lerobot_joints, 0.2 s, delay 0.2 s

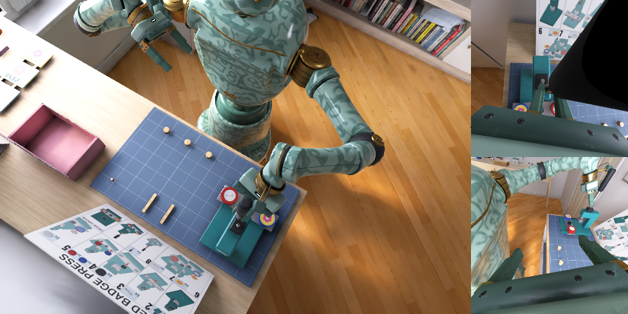R joints 82 51 -20 141 -89 85 -39, 335 -95 1140, 11 87 -48, 93 8 36, 110. L joints 113 56 -72 100 -128 101 0, 613 277 1071, 53 -16 -84, -23 -97 4, 19. Torso joints 210. Base. Camera 760 278 1815, -34 -11 -93, -49 87 8
{"right_j1.pos": 81.9, "right_j2.pos": 51.3, "right_j3.pos": -20.0, "right_j4.pos": 140.8, "right_j5.pos": -89.4, "right_j6.pos": 85.1, "right_j7.pos": -39.3, "right_grip.pos": 100, "left_j1.pos": 112.8, "left_j2.pos": 55.5, "left_j3.pos": -72.1, "left_j4.pos": 100.0, "left_j5.pos": -127.7, "left_j6.pos": 101.4, "left_j7.pos": 0.4, "left_grip.pos": 17, "t1.pos": 209.9, "forward.pos": 0.0, "left.pos": 0.0, "turn_left.pos": 0.0}

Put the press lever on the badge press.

{"right_j1.pos": 81.9, "right_j2.pos": 51.4, "right_j3.pos": -19.9, "right_j4.pos": 140.9, "right_j5.pos": -89.4, "right_j6.pos": 85.1, "right_j7.pos": -39.3, "right_grip.pos": 100, "left_j1.pos": 112.6, "left_j2.pos": 54.5, "left_j3.pos": -72.3, "left_j4.pos": 96.1, "left_j5.pos": -127.5, "left_j6.pos": 100.4, "left_j7.pos": -2.1, "left_grip.pos": 0, "t1.pos": 210.0, "forward.pos": -0.1, "left.pos": -0.1, "turn_left.pos": 0.0}
